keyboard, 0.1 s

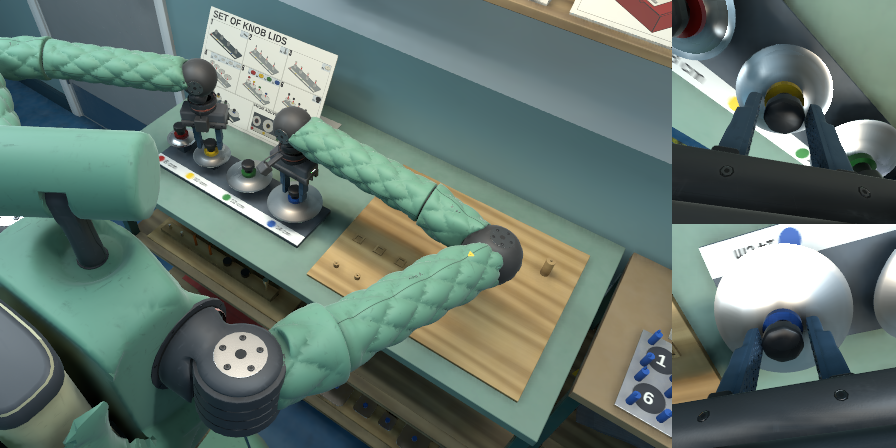R -62 1033 951, 0 100 -1, -81 0 58, 42. L -291 1028 1110, 0 100 0, 100 0 -7, 42. Base. Camera 1124, 3 77 64, 100 -4 0

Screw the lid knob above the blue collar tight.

R> f1 q11 L> a1 f1 s1 q11
